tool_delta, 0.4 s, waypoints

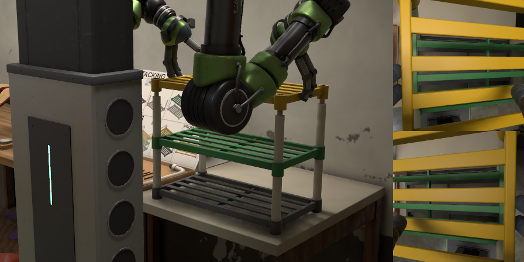R 204 210 1417, -3 91 40, 79 27 -55, 110, tips 0 -64 146, 12 63 147, -12 63 147. L -8 210 1591, 40 91 4, 68 -27 -68, 110, tips 0 64 146, 12 -63 147, -12 -63 147. Base. Camera 541, 0 22 97, 100 -1 0

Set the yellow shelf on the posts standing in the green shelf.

R495500512501500500485i500486502m500485502 L496500511499500500486t500499500i500514502m500515502 B500500500
